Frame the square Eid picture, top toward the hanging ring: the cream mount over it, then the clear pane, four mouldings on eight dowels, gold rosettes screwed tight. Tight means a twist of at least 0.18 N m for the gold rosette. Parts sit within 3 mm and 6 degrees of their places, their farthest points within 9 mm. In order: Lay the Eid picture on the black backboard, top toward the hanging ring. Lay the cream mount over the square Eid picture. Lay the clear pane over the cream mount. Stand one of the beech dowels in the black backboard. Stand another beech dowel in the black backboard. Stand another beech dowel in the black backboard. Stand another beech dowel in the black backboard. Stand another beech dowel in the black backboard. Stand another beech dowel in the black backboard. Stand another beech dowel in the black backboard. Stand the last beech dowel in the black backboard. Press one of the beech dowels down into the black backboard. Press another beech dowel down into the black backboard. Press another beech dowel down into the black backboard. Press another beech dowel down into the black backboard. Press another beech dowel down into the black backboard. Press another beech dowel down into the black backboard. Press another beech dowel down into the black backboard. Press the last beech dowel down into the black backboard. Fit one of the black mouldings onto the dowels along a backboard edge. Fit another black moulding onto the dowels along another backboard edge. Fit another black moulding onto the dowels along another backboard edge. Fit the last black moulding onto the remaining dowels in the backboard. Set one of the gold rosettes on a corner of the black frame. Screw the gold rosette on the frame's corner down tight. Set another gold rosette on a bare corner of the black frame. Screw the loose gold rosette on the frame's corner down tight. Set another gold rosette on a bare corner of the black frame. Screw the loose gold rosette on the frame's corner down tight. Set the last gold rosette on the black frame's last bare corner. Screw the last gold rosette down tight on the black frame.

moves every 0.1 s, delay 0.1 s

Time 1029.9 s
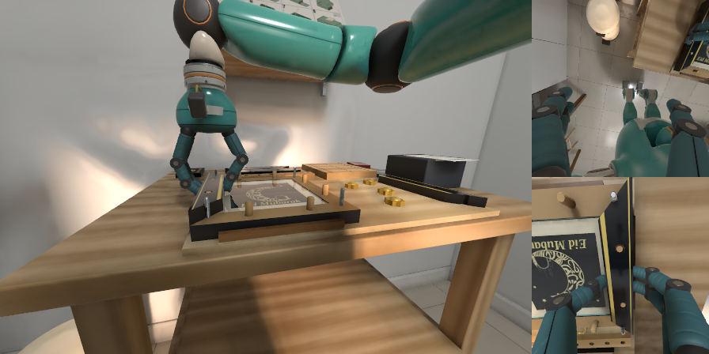C513 R476523323499600500402499478029t500476644i512521646m488522645e550472331 L429466270499600501593500537126t500575645i512426647m488426647e376429224

hold
R500511501t500520493i500485495m500485496
R500506501t500499500i500499500m500499500
R500502501t500499500i500501500m500501500
R500499500t500498500i500502500m500502500
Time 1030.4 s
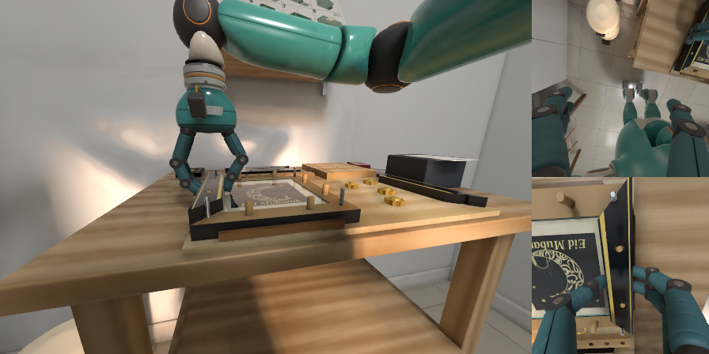C513 R476523323500600500402500478031t500474644i512522646m488522645e550472331 L429466270499600501593500537126t500575645i512426647m488426647e376429224

R500497500t500498500i500503500m500503500
R500495500
R500489500
R501483503500498500500i500503500m500503500
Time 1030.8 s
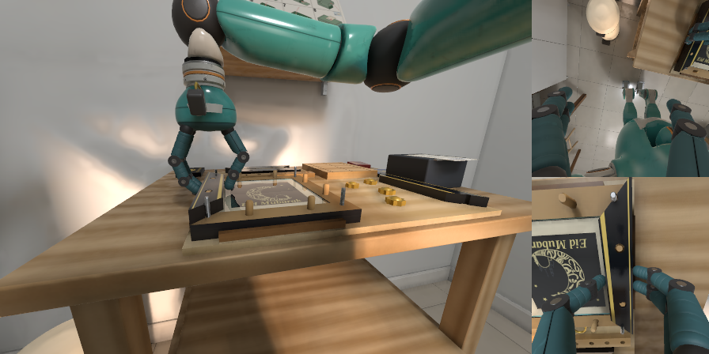C513 R476522323500600500402500478037t500471644i512525646m488525646e549471330 L429465270499600501593500537126t500575645i512426647m488426647e376429224

R506482514500486500500i500504501m500503501
R512485527500473500500t500499501m500503501e512489500
R517491538500463500500e516492500
R519497543500457500500t500499501i500501500e515499500
